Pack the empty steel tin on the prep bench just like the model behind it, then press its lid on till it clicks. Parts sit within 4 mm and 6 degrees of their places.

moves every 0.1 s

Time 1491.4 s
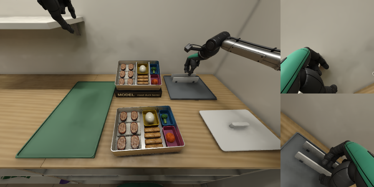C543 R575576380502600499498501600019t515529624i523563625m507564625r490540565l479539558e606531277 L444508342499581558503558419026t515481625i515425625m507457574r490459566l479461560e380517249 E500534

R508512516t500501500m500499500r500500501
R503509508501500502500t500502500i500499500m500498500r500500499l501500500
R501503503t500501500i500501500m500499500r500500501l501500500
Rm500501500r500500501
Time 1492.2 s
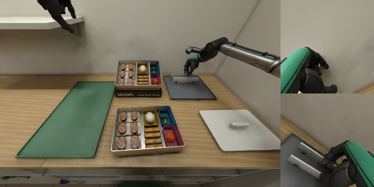C543 R576581384498600500498500600018t515531624i523564625m507564625r490540566l479539560e604534279 L444508342499581558503558419026t515481625i515425625m507457574r490459566l479461560e380517249 E500534

R498516498
R499517499
R500515500
R500510500
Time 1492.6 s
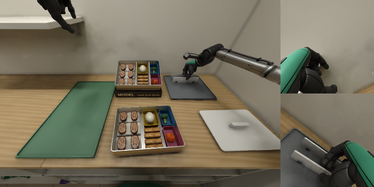C543 R576587384499600500499500600018t515531624i523564625m507564625r490540566l479539560e604536279 L444508342499581558503558419026t515481625i515425625m507457574r490459566l479461560e380517249 E500534

R500505500
hold
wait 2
Rt500504500i500497500m500495500
hold
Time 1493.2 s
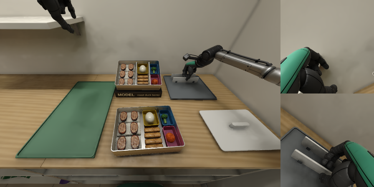C543 R576588384499600500499500600017t515531624i523563625m507563625r490540566l479539560e604537279 L444508342499581558503558419026t515481625i515425625m507457574r490459566l479461560e380517249 E500534

Ri500496500m500495500
Rt500503500i500496500m500495500
Rt500503500m500495500
Rt500503500i500496500m500495500
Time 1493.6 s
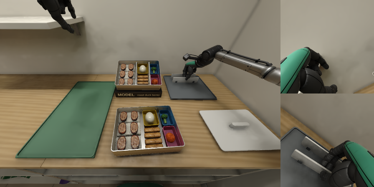C543 R576588384499600500499500600007t515536624i523558625m507556625r490540566l479539560e604537279 L444508342499581558503558419026t515481625i515425625m507457574r490459566l479461560e380517249 E500534

Rt500503500i500496500m500495500
Rt500504500i500496500
Rt500499500i500496500m500500499
Ri500496500
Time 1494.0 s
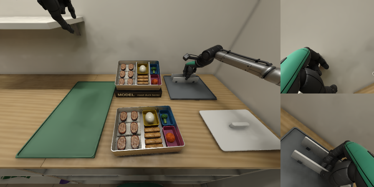C543 R576588384499600500498500600002t515537625i524554625m507554626r490540566l479539560e604536279 L444508342499581558503558419026t515481625i515425625m507457574r490459566l479461560e380517249 E500534

Rt500504499i500500499m499496499
Rt500510497i499499499m499494498r500500497l500500498
Rl501500497
Rr500500497
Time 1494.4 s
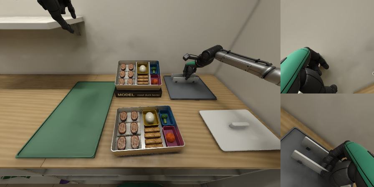C543 R576588384499600500498500600001t515538624i523554625m506553626r490540564l479539558e604536279 L444508342499581558503558419026t515481625i515425625m507457574r490459566l479461560e380517249 E500534

Rt501507498i500498499r500500497l501501497
Rr500500497
Rr500500497l500500498
R500497499r500500497l500500498
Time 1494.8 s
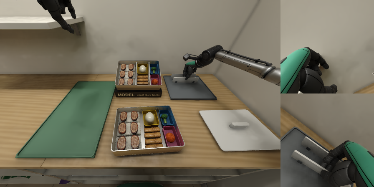C543 R576588384499600500498500600000t515538624i524553625m506553626r490540561l479540555e604537279 L444508342499581558503558419026t515481625i515425625m507457574r490459566l479461560e380517249 E500534

R500491499
R500483499e501491499
R500476499m500494498r500501499l500501499e501488498
R500472499
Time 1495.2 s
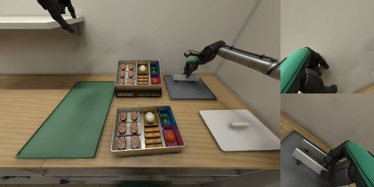C543 R576582384499600500498500600000t515538624i524554625m506552625r490540559l479540553e604534279 L444508342499581558503558419026t515481625i515425625m507457574r490459566l479461560e380517249 E500534

R501472500
R498476496500498500500r500501499l500501499
R493479490500493500500
R487484479500487500500
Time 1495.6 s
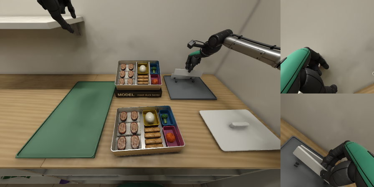C543 R575572382499600500494500600000t516538624i524554625m507552626r490541558l478541552e605530278 L444508342499581558503558419026t515481625i515425625m507457574r490459566l479461560e380517249 E500534

R480488469500482501500
R473493459500478501500
R468497452500475500500e521501476
R466500448499473500500e519501476
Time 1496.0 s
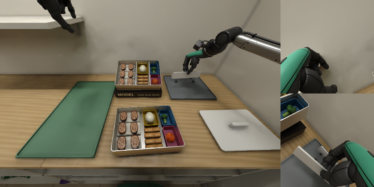C543 R565569367499600501466499594000t516538624i524554625m507552626r490542558l478542552e613531269 L444508342499581558503558419026t515481625i515425625m507457574r490459566l479461560e380517249 E500534

R465500447499472500500e516503478
R464500447499471501500e512503482
R464500446499471501500
R464500446499472501500
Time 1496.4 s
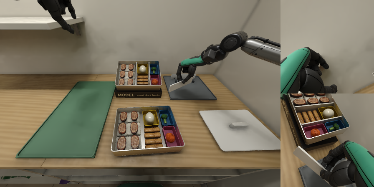C543 R551569345499600500432499573000t516538624i524554625m507551626r490542558l478542552e619532261 L444509343499581558503558419026t515481625i515425625m507457574r490459566l479461560e380517249 E500534

R464501446499472500500
R464500447499472500500
R464500447499471500500
R465500447499472501500e499498501
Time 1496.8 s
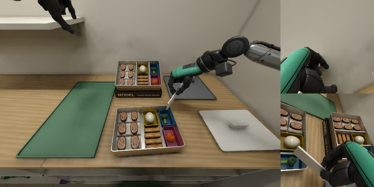C543 R537569323500600500409500541000t516538624i524554625m507551626r490542558l478542552e621533259 L444509343499581558503558419026t515481625i515425625m507457574r490459566l479461560e380517249 E500534

R465501448499472501500
R468503452499474500500t499507498i499498500m499495497r500501500
R472506458499477500500
R478509468499482500500
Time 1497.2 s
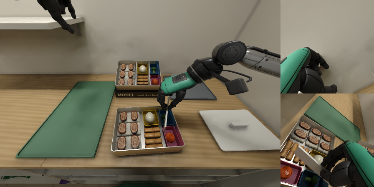C543 R524570303500600500400500506000t516538624i523555625m507551625r490542558l478542552e619533261 L444508343499581558503558419026t515481625i515425625m507457574r490459566l479461560e380517249 E500534

R485512478499487501500
R492511488499492501500
hold
R500501499500499500500
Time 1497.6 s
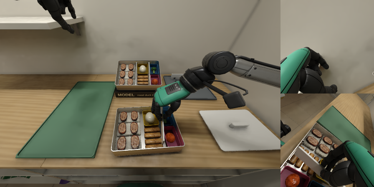C543 R520574297499600499400499493000t516537624i523554626m507551625r490542558l478542552e618535263 L444509343499581558503558419026t515481625i515425625m507457574r490459566l479461560e380517249 E500534

hold
hold
R501500500499497501500
R502500500499493502500
R502501500499490502500
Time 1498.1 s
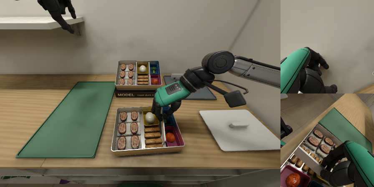C543 R521574297498600498401498488000t516537624i523554626m507551625r490542558l478542552e618536263 L444509343499581558503558419026t515481625i515425625m507457574r490459566l479461560e380517249 E500534

R502503501499489502500
R502503500498490502500
R501502500498493501500
R501501500
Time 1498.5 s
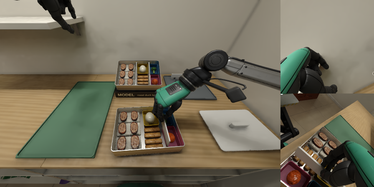C543 R521575297496600496403495475000t516537624i523554626m507551625r490542558l478542552e617537265 L444509343499581558503558419026t515481625i515425625m507457574r490459566l479461560e380517249 E500534

R500501500500499500500
R500503500
R500504500
R500504500t498507498
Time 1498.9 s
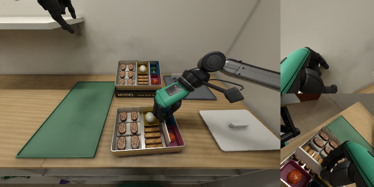C543 R521576297496600496403495474000t516537624i523554626m507551625r490542558l478542552e617538265 L444509343499581558503558419026t515481625i515425625m507457574r490459566l479461560e380517249 E500534

R500503500
hold
hold
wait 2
R501499499500502500500
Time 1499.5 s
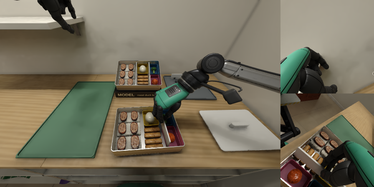C543 R521577297496600496403495474000t515537624i523554625m507551625r490542558l478542552e617538265 L444509343499581558503558419026t515481625i515425625m507457574r490459566l479461560e380517249 E500534

R501500499e501496498
R500502500
R500504500
R500506500
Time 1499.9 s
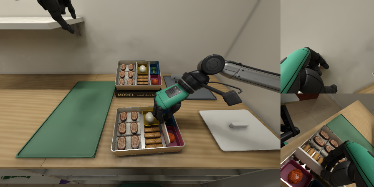C543 R521578297496600496403495476000t515537624i523554625m507551625r490542558l478542552e617537265 L444509343499581558503558419026t515481625i515425625m507457574r490459566l479461560e380517249 E500534

R500506500
R500506500
R500506500
R500506500
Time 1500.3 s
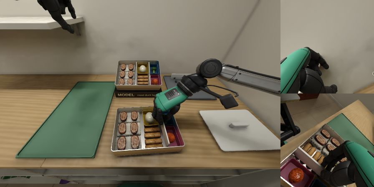C543 R521580297496600496403495476000t515537624i523554625m507551625r490542558l478542552e617538265 L444509343499581558503558419026t515481625i515425625m507457574r490459566l479461560e380517249 E500534

R500506500
R500505500
R500505499
R500506499
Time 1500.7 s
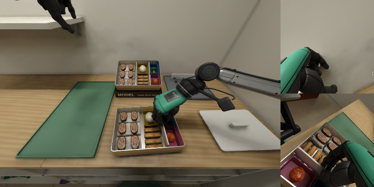C543 R521583297496600496403495476000t515537624i523554625m507551625r490542558l478542552e617539264 L444509343499581558503558419026t515481625i515425625m507457574r490459566l479461560e380517249 E500534

R500506500
R500506500
R500506500
R500506500
